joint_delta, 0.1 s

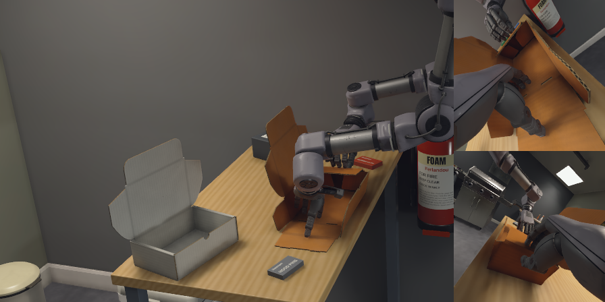R joints -11 13 90 86 -71 -90, 331 -129 929, 10 55 -83, 31 77 55, 24, tips 16 30 123, 22 68 125, 5 70 124, -13 72 122, -33 73 110. L joints 3 -6 78 35 -76 -104, 404 118 866, 19 -4 -98, 6 100 -3, 93, tips 13 8 124, 25 -101 124, 5 -98 125, -16 -100 122, -38 -96 106. Torso joints 690. Base. Camera 166 1709 1665, 26 -91 -34, -97 -23 -11

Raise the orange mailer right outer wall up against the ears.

R504489493476492518510t500493501i500503501m500503502r500500500l500500500 L499499478496519488485t502497501i500503501m500501500r500500500l500499499 T498 B500500500
